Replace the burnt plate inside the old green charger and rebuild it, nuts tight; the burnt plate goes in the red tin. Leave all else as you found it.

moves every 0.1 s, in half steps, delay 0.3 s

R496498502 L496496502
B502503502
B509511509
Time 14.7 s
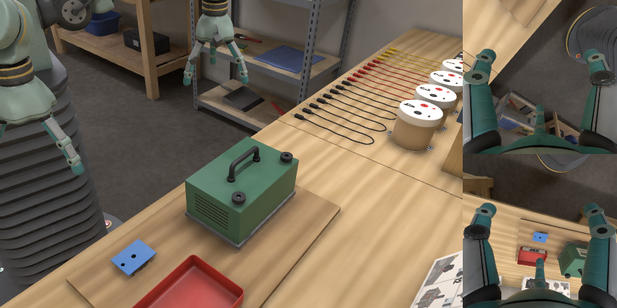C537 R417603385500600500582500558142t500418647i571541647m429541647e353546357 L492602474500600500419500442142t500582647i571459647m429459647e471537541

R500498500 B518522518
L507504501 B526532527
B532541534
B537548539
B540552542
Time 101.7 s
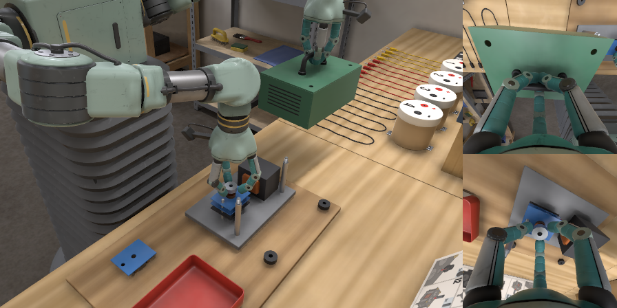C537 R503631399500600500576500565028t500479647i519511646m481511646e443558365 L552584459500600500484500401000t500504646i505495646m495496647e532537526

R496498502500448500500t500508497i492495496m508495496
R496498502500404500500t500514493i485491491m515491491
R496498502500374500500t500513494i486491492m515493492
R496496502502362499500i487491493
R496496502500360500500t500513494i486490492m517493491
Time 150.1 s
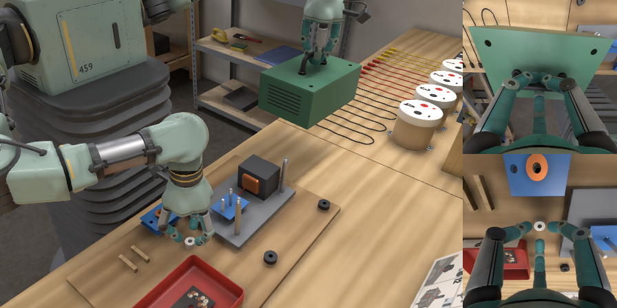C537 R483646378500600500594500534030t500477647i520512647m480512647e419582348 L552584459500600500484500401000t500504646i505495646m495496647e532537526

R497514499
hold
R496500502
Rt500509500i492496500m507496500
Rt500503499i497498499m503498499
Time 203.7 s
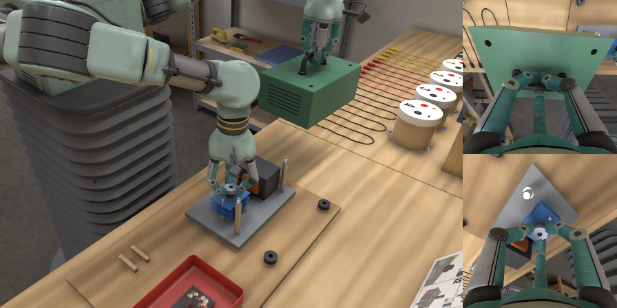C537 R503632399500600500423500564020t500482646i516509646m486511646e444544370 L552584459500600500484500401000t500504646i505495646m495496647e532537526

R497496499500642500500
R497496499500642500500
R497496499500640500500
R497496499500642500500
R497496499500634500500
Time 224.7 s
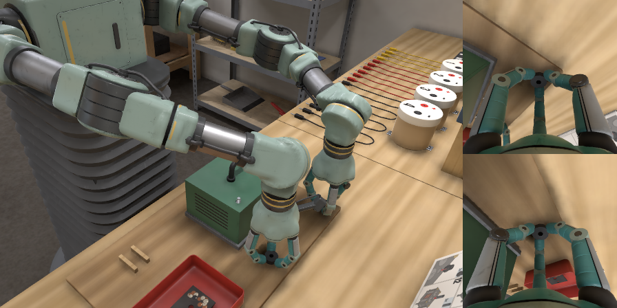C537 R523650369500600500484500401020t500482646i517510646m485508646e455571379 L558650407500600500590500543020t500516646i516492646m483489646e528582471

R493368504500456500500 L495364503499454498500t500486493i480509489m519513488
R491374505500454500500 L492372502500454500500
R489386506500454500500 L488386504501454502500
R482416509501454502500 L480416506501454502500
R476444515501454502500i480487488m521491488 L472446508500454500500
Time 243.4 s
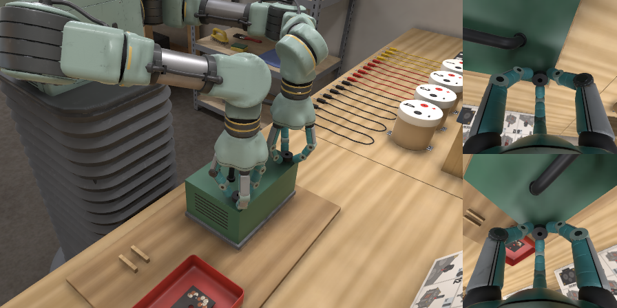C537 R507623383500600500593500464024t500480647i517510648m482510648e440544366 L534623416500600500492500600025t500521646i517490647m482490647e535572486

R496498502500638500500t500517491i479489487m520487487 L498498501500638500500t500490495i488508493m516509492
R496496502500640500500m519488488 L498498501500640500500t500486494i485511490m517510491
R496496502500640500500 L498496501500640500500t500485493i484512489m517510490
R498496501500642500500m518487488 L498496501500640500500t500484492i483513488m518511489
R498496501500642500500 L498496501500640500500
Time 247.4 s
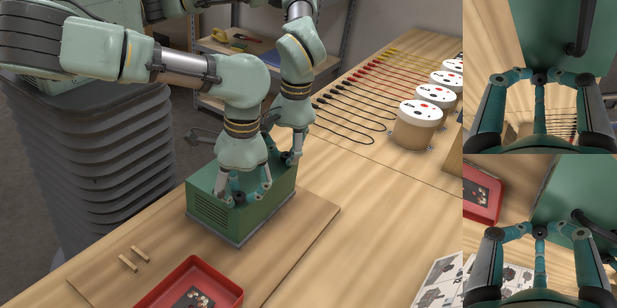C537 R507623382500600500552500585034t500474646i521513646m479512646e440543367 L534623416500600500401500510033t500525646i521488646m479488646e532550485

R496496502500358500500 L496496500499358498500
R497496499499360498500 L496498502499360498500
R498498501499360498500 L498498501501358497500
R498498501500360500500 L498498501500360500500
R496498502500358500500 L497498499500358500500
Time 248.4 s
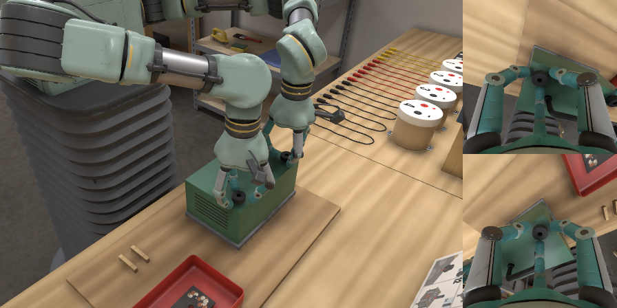C537 R507623383500600500401500513038t500473646i523514646m477513646e440543367 L534623416500600500530500405038t500526646i523487646m477486646e534557486

R496498502500358500500 L497498499500358500500e501532493
R496498502500358500500 L497496499500358500500
R496498502500358500500 L496498502500358500500
R498496501500360500500 L496496502500360500500
R497496499500360500500 L496498502500360500500
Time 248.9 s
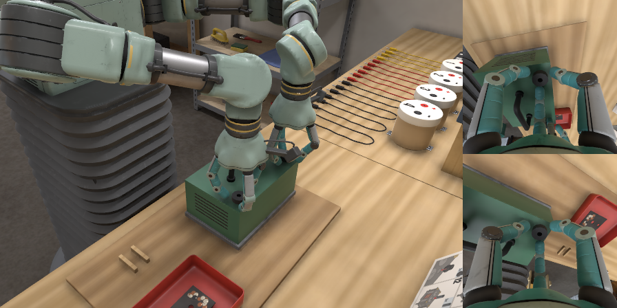C537 R507623382500600500447500415038t500473646i523514646m477513646e440544367 L534623416500600500599500489038t500526646i523487646m477486646e535563486

R497498499500360500500 L498496501501360497500
R496498500500360500500t500503500i497498500m503498500 L498498501502360499500t500497500i497502500m503502500
R496498502500358500500t500504500i496498500m504498500 L497498499500360500500t500496500i496502500m504503500
R496498500500366500500t500504500i496498500m504498500 L496498500500366500500i496502500
R498498501500402500500t500504500i496498500m504498500 L496498500500402500500t500496500i496502500m504503500
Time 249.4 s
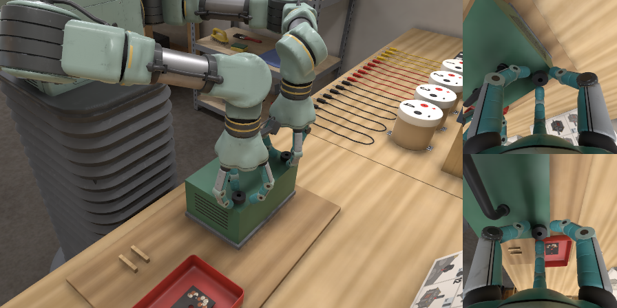C537 R507623382500600500537500407038t500473646i523514646m477513646e440544367 L534623416500600500568500573038t500526646i523487646m477486646e535567486

R497498499500452500500t500504500i496497500m504498500 L496498502500452500500t500496500i496502500m504502500
R498498501500518500500t500504500i496497500m504497500 L498498501500518500500t500496500i496502500m501500500
R496498502500570500500t500502500i496497500m504497500 L498498501500570500500t500501500i496503500
R496498502500610500500t500499500i501500500m502499500 L498496501500608500500i496503500m499500500
R496498500500628500500t500505497i493497496m507495496 L498496501500628500500t500496499i496504498m506504498
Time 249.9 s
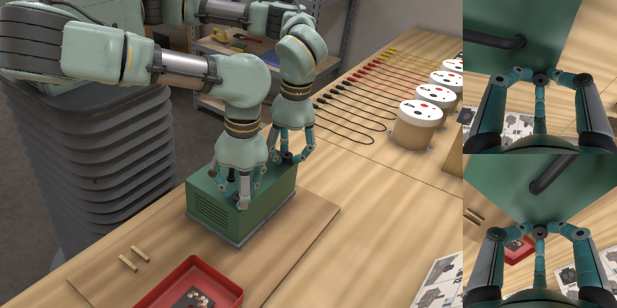C537 R507623382500600500594500465026t500479646i518511647m482510647e440544367 L534623416500600500492500600026t500521646i518490647m482489647e535572486

R496498500500638500500t500510496i487494493m512491493e505500504 L498496501500638500500t500489496i488508493m513508494
R496498502500640500500t500514494i483491491m515488490 L498496501500640500500t500483493i481511488m520511489
R496496502500642500500t500514494i482491491m516487490 L498496501500642500500t500485493i482510489m518510490
R496496502500640500500t500515493i481490490m517486489 L497496499498642501500t500484492i481511488m519511489e498486496
R498496501499642498500 L497496499498642501500
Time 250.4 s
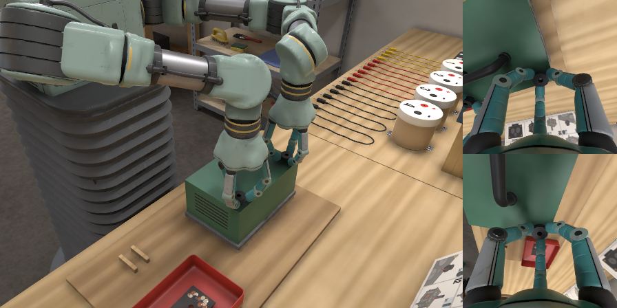C537 R506623382500600500537500407021t500480646i516509646m485511646e440543367 L534623416500600501568500574022t500520646i515491647m483490646e535566486

R498496501499642498500m517486488 L497496499498640501500
R498496501499642498500i483489490 L497496499500640500500
R498496501502640499500 L496496500500640500500
R498496501500640500500 L495496498500642500500
R498496501500640500500 L495496498500642500500
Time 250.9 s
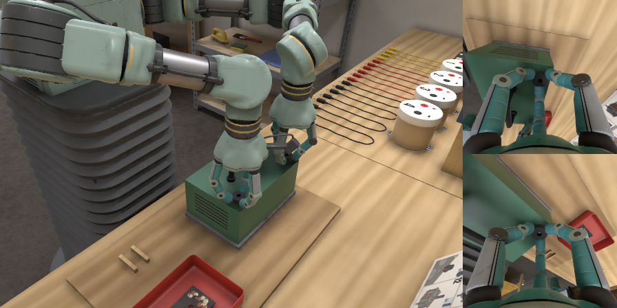C537 R506623382500600500438500421020t500481646i515510646m485510646e440543367 L534623416500600500598500479021t500519646i515491646m484490646e535561487

R498496501499642498500 L495496498500642500500i480509488m518512489
R498496501499642498500 L496496500500642500500
R500496500499642498500t500515493m517485488 L496496500500642500500
R500496500500640500500 L494496501501642502500
R499496498500640500500 L494496501501640502500
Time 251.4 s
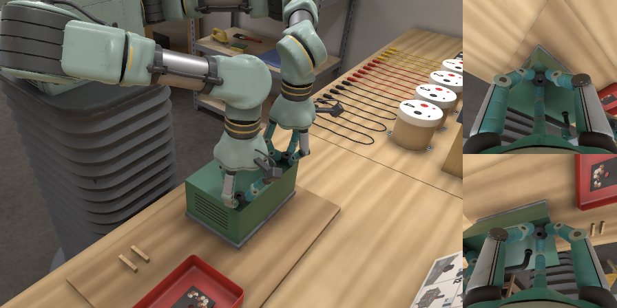C537 R506623383500600500401500513020t500481646i515510646m485510646e440544366 L534623416500600500531500405021t500519646i515491646m484490646e534556486

R499496498500642500500e506500506 L494496501501640502500
R499496498500642500500 L494496501500640500500
R499496498499642498500 L495496503500642500500
R499496498499640498500 L495496503500642500500
R496496497498642501500 L495496503501642502500
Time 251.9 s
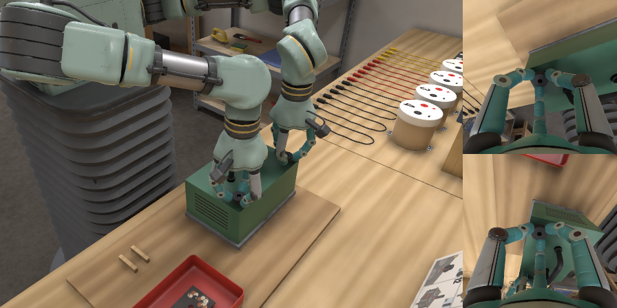C537 R506623383500600501461499592020t500481646i515509646m485510646e440543367 L534623416500600500433500425021t500519646i515491646m484490646e533553485

R496496497500642500500 L496496502501640502500
R496496497500642500500i484488490m516484489 L496496502501640502500
R496496497500640500500 L497496504500640500500
R496496497500634500500 L497496504500634500500
R496496497500596500500 L497496504500594500500
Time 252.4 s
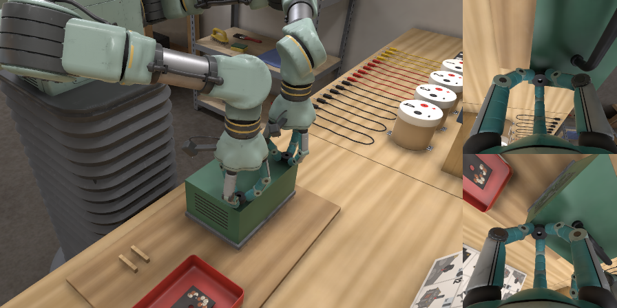C537 R507623383500600500560500580020t500481646i515509646m485510646e440543367 L534623416500600500402500520021t500519646i515491646m484490646e532550485

L497496504500550500500
Li481509489m519512488
hold
hold
R496496500500502500500t500512495i488491493m513489492 L498496501502500499500t500489495i485507492m515509492
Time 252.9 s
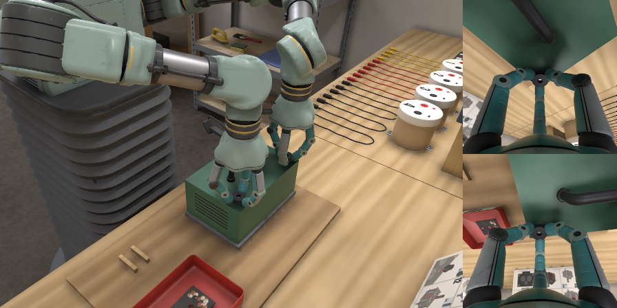C537 R507623383500600501598500519020t500481646i515509646m485509646e441543367 L533623416500600500441500580021t500519646i515491646m484490646e532548485

R496496500500500500500t500504499i496497498m504496498 L498496501502498499500t500496499i495502498m505503498
R496496500500478500500t500499500i501500500m499500500 L498496501500476500500t500501500i501500500m499500500
R496496500500446500500t500498500i502501500m498501500 L499496503499446498500t500502500i502499500m498499500
R496496500499408498500t500497500i503501500m498501500 L499496503499408498500t500503500i502498500m497499500
R496498500499382498500t500496500i503501500m497502500 L498496501499382498500t500504500i502497500m497498500
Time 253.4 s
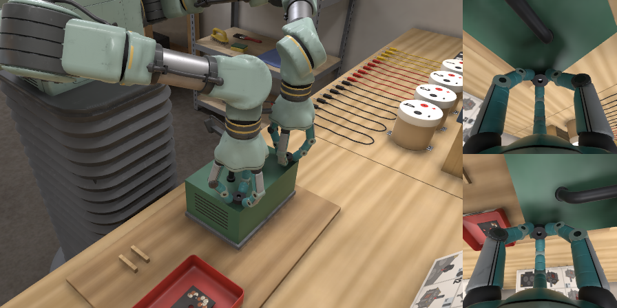C537 R507623383500600501598500521023t500480646i516510646m484510647e441543367 L534623416500600500439500579023t500520646i516490647m483489647e532548484

R497498499499366498500t500495500i506502500m495503500 L498498501500366500500t500505500i505496499m496498500
R497498499500360500500 L496498500500362500500
R498498501500360500500 L496498502500360500500i504499500m497499500
R496498502500360500500m498501500 L496498500500360500500t500501500
R496498502500360500500 L496498502499360498500t500501500e504524500
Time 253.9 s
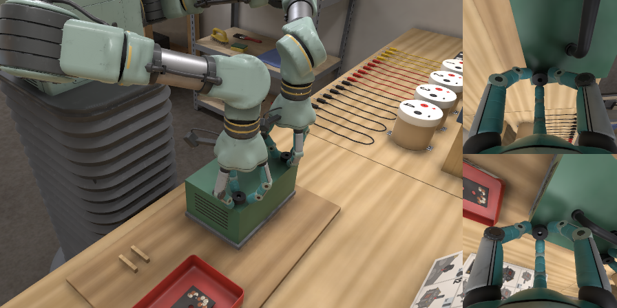C537 R507623382500600500551500586035t500474646i522513646m479513647e440543367 L534623416500600500400500509035t500526646i521486646m478487646e532550485

R496496502499358498500 L496496502499360498500
R498498501499358498500 L498496501499360498500
R498496501499358498500 L498498501500358500500
R497498499500360500500 L498498501500358500500
R496498500500360500500 L498498501500358500500
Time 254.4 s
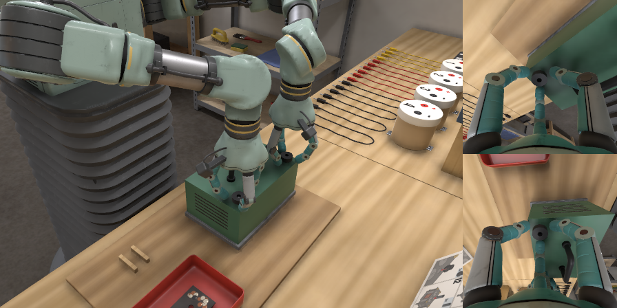C537 R507623383500600500452500587038t500473646i523513646m477514647e440544367 L534623416500600500441500419038t500527646i523486647m477486647e533553486

R496498500500360500500 L498498501500360500500
R496498502500358500500 L496496500500360500500
R496496502500358500500 L496498500500360500500
R498498501499358498500 L496498500501360497500
R497498499499360498500 L498498501501360497500
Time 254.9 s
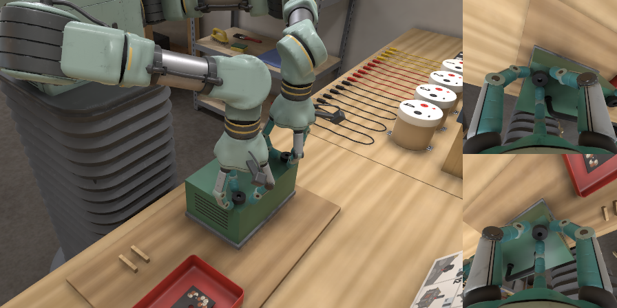C537 R506623382500600500400500502038t500473646i523513646m477514647e440544366 L534623416500600500540500409038t500527646i523486647m477486647e534557486

R497498499499360498500 L496498502500358500500
R496498500500360500500 L496496500500358500500
R496496502500358500500 L497496499500358500500
R496496502500358500500 L498498501500360500500
R498496501500358500500t500504500i497498500m503498500 L498498501499360498500t500496500i497502500m504502500e500534491
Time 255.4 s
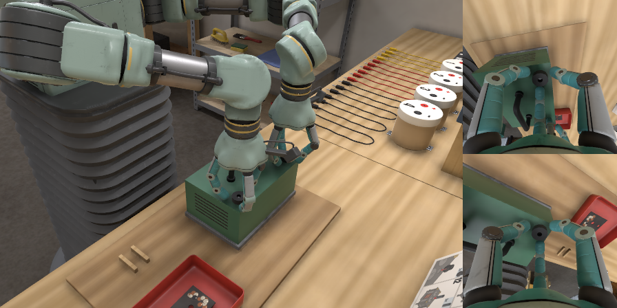C537 R507623382500600500439500421038t500473646i523513646m477514647e440544366 L534623416500600500598500479038t500527646i523486647m477486647e534560486

R497498499500360500500i496498500m504497500 L498498501499360498500i496502500
R497498499500366500500t500505500i496498500m504497500 L496498502500366500500t500496500i496502500m504502500
R497496499500404500500t500505500i496498500m504497500 L496496500500404500500t500496500i496502500m504503500
Rt500504500i496498500m504498500 Lt500496500i496503500m504503500
R496498502500508500500t500499500i496498500m504498500e507498505 L497498499500508500500t500496500i496503500m504503500
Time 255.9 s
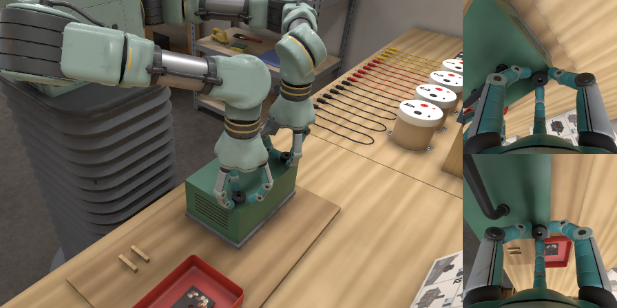C537 R507623382500600500547500412030t500477646i520512647m480511647e440544366 L534623416500600500560500580030t500523646i520488647m480488647e535568486

R498498501500550500500t500499500i496498500m505498500 L498498501500550500500t500501500i496503500m500500499
R498498501500592500500t500502499i499499499m502499499 L498498501500592500500t500501500i495502500m500500499
R496500502500618500500t500510497i490495495m509494495 L496498502500618500500t500493497i493504496m509504496
R496500502500634500500t500516493i482491490m517489489 L498498501500634500500t500488495i488508492m515508493
R496498502500638500500t500519491i477488486m522486486 L498496501500640500500t500486494i486511491m516509492
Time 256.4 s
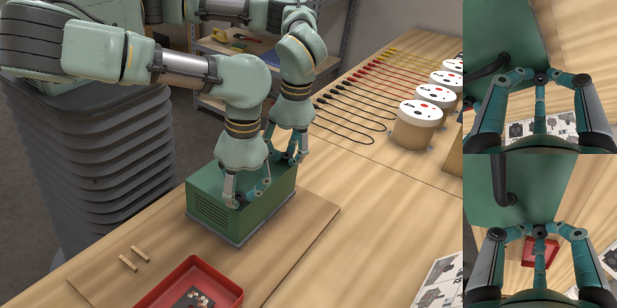C537 R507623382500600500551500414025t500478647i517509647m484510647e440543367 L534623416500600500556500583025t500521647i516490647m482490647e535568486

R496498502500640500500 L498496501500640500500t500485493i484512490m516510491
R496496502500642500500m521485486 L498496501500642500500t500484493i482513489m517512490
R496496502500642500500 L498496501500642500500t500482492i480514487m519513488
R496496502500642500500i477489486 L498496501500642500500t500482491i480515486m520513487
R496496502500642500500 L497496499500640500500
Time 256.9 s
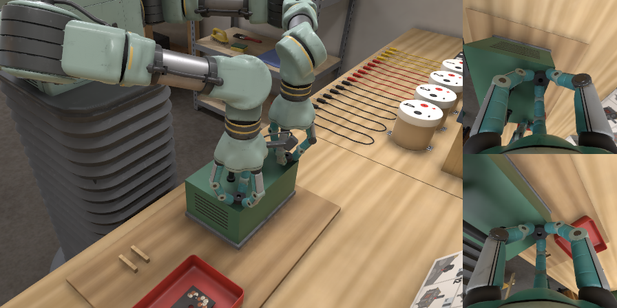C537 R507623382500600500457500410021t500482646i517508646m486511646e440543367 L533623416500600500600500499021t500520646i514490646m485490646e535562486

R498496501500642500500 L497496499500640500500m520514487
R498496501500640500500 L497496499500640500500
R498496501500640500500 L497496499498642501500
R498496501500640500500i476490486m520484486 L497496499498642501500
R498496501500642500500 L497496499500642500500
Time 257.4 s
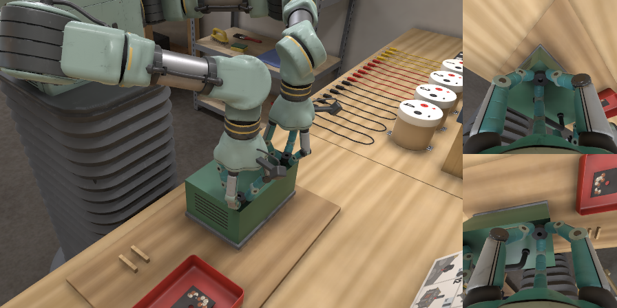C537 R506623382500600500400500503020t500482646i517508646m486511646e440544367 L534623416500600501540500408020t500519646i514489646m486490645e534556486

R498496501500642500500 L495496498500642500500
R498496501498642501500e506498508 L495496498500642500500
R498496501498642501500 L495496498501640502500
R498496501498642501500 L496496500501640502500
R497496499499640498500 L496496500500640500500
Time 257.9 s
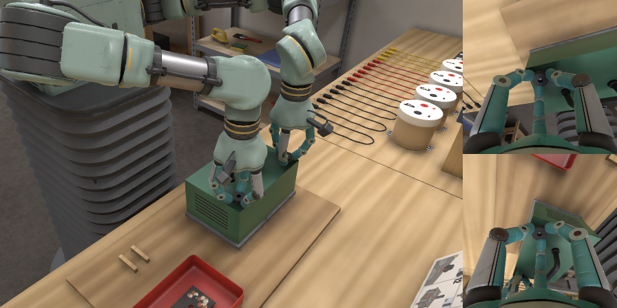C537 R506623383500600501443499582020t500482646i516509646m486511646e440544366 L534624416501600500449500414020t500519646i514489646m486490645e533553486

R497496499499640498500 L494496501500642500500
R497496499499642498500 L494496501500642500500
R497496499500642500500i476491486m517482487 L494496501500642500500
R497496499500642500500 L494496501501642502500i481516487m520515487
R496496500500634500500i474495486m513479488 L495496503500634500500
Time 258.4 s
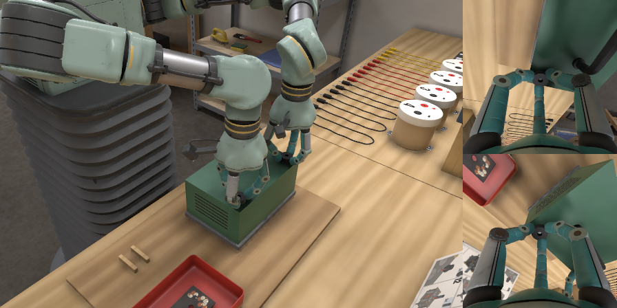C537 R507623383500600500551500586020t500482646i517507646m488513645e440543367 L534624416500600500401500510020t500519646i514489646m486490645e532550485

R496496502500598500500i473497486m511477488 L495496503502596499500
Ri471499486m509474489 Li484519488m523512486
R498496496499520498500i475502488m509472488 L497496504i486520488
Rt501517491i476504489m508470488 L498496505501504502500t500482491i487521488m526510485
hold
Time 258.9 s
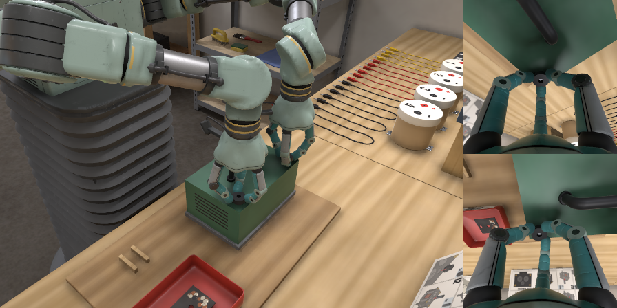C537 R506624383499600500598501521019t500482646i515502644m492517645e441543367 L533624415501600500440501580021t500519646i511487646m482493646e532548484

Ri476506489m507469487
Li487522488m526509485
Rt501518491i476507490
hold
Rt501514493i482502492m508476490 Lt500486494i487515491m520508490
